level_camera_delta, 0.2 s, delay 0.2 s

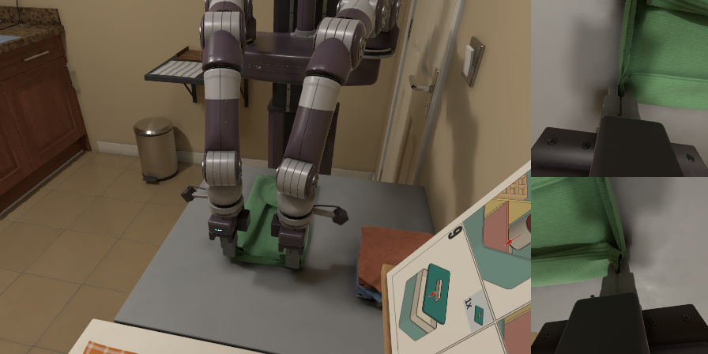R -75 595 629, 1 100 9, -22 9 -97, 4. L 63 596 597, 2 100 9, 22 -9 97, 6. Base. Camera 1424, 0 54 84, 100 -1 0

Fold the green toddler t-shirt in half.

R502471507497499502496 L501472508496500500495 B500500500
